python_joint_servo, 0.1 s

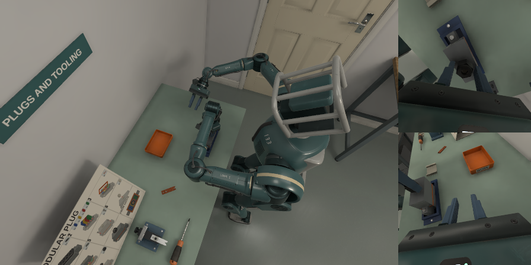R joints 73 57 -84 87 -48 53 -72, 520 -182 114, 13 80 -59, 99 -17 0, 29. L joints 79 5 -83 95 -101 97 136, 379 -62 105, 0 0 -100, 73 -68 0, 44. Torso joints 382. Base. Camera 257 521 1096, 15 -48 -86, -94 -33 2
right.servo_j([1.274, 1.001, -1.464, 1.525, -0.838, 0.929, -1.252])
right.gripper.move(0.029)
left.servo_j([1.372, 0.084, -1.443, 1.666, -1.762, 1.700, 2.376])
left.gripper.move(0.044)
torso.move(0.382)
base.move(0.000, 0.000, 0.000)

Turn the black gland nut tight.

left.servo_j([1.373, 0.084, -1.443, 1.667, -1.763, 1.701, 2.377])
left.gripper.move(0.005)
